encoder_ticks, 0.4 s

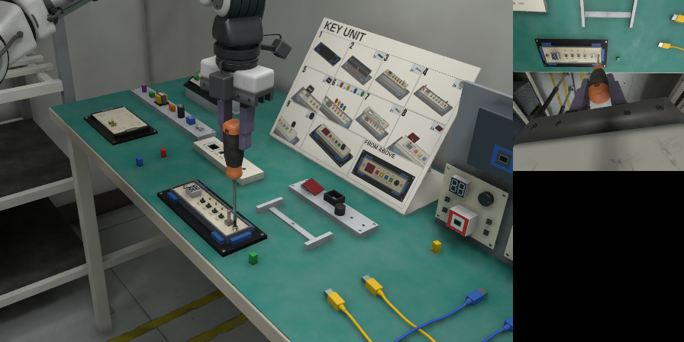R joints -23 105 83 118 72 89 -109, 565 -260 200, -3 -1 -100, 24 -97 0, 31. Torso joints 640. Base. Camera 101 -936 602, 52 70 -49, 81 -59 2
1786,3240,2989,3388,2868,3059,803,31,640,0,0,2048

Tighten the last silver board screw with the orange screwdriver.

1806,3179,2961,3384,2910,3129,1392,22,640,0,0,2048
